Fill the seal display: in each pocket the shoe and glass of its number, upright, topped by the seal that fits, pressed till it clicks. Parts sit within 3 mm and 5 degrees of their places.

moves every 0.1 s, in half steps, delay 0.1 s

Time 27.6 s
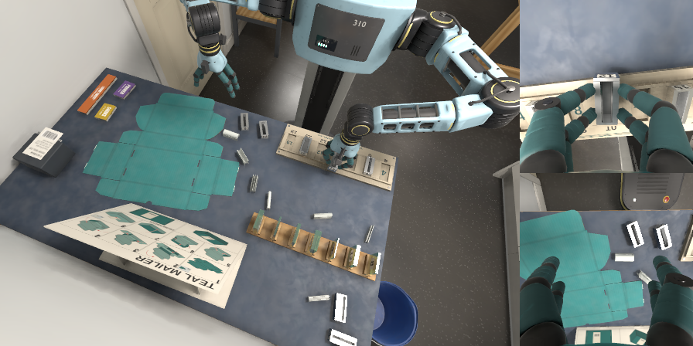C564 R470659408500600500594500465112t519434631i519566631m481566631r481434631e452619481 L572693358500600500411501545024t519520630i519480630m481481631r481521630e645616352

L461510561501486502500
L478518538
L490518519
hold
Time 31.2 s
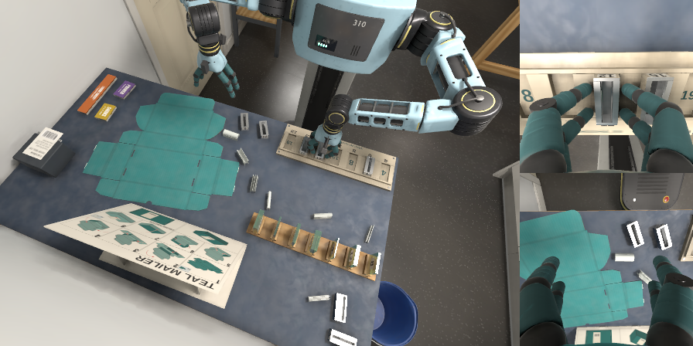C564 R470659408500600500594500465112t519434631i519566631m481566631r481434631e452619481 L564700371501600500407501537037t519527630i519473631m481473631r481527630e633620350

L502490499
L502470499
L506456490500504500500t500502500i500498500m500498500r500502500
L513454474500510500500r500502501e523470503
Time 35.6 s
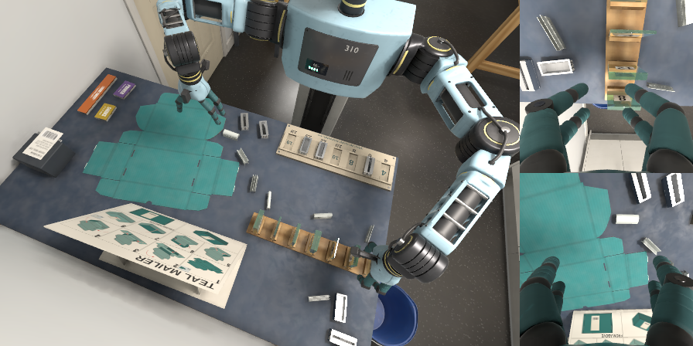C564 R459659378500600500594500465112t519434631i519566631m481566631r481434631e441619451 L578678263500600500533500594044t519530631i519470631m481470631r481530631e628615321

B556500500
B552500500
B547500500
B540500500
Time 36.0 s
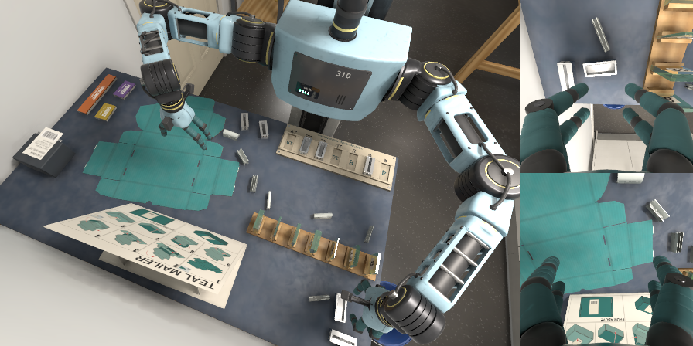C564 R450659353500600500594500465112t519434631i519566631m481566631r481434631e431619425 L569678238500600500533500594044t519530631i519470631m481470631r481530631e619615295

B531500500
B522500500
B513499500
hold
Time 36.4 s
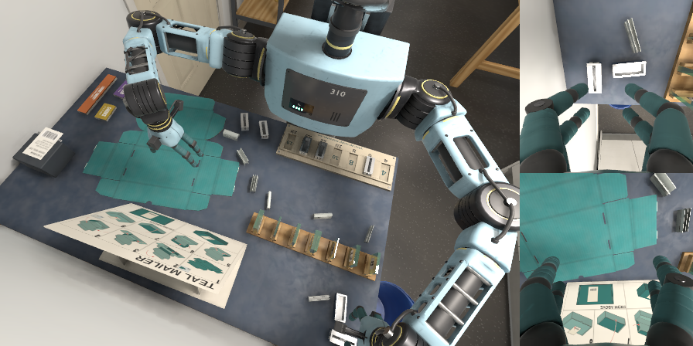C564 R446659343500600500594500465112t519434631i519566631m481566631r481434631e428619417 L565678228500600500533500594044t519530631i519470631m481470631r481530631e616615286

hold
hold
hold
hold
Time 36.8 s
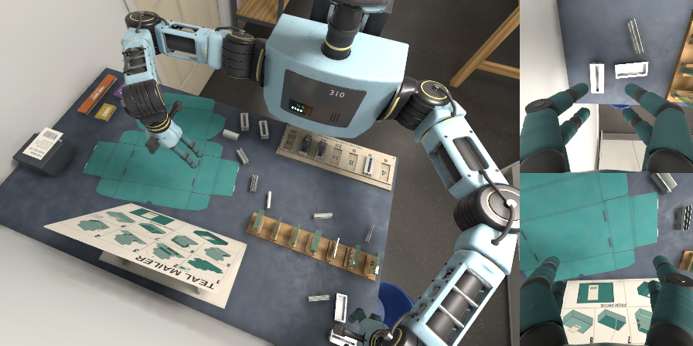C564 R445659343500600500594500465112t519434631i519566631m481566631r481434631e427619415 L565678228500600500533501594044t519530631i519470631m481470631r481530631e615615285

hold
hold
hold
hold
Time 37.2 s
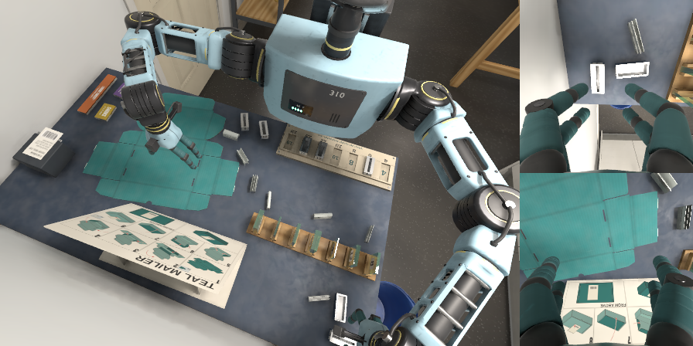C564 R445659342500600500594500465112t519434631i519566631m481566631r481434631e427619415 L564678227500600500533500594044t519530631i519470631m481470631r481530631e615615285

hold
hold
L501516495
L503532485
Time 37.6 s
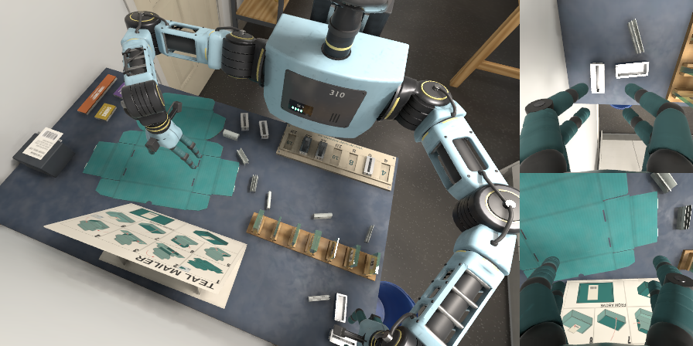C564 R445659342500600500594500465112t519434631i519566631m481566631r481434631e427619415 L564678227500600500533500594044t519530631i519470631m481470631r481530631e615615285

L502556476
L503570468
L501568474
L502556483
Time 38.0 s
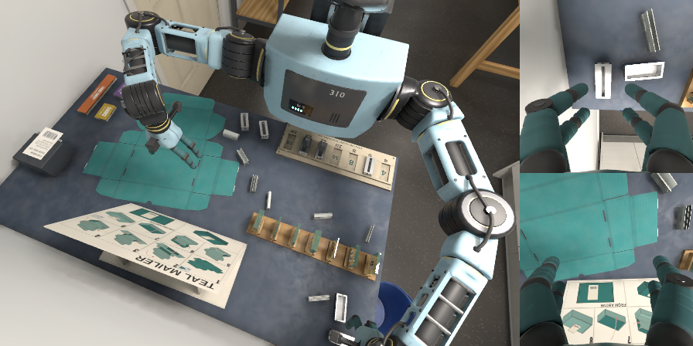C564 R445659342500600500594500465112t519434631i519566631m481566631r481434631e427619415 L565688223500600501533500594044t519530631i519470631m481470631r481530631e610619285

L501532495
hold
hold
L503500501
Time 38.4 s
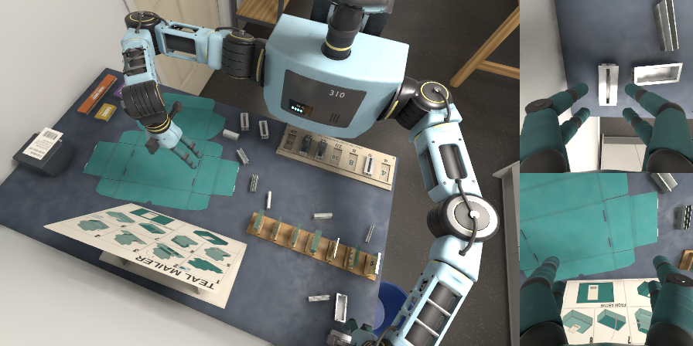C564 R445659342500600500594500465112t519434631i519566631m481566631r481434631e427619415 L565693221500600500533500594044t519530631i519470631m481470631r481530631e606623284

hold
L501500502
hold
hold
L503518505t500498500i500503500m500504500r500495499
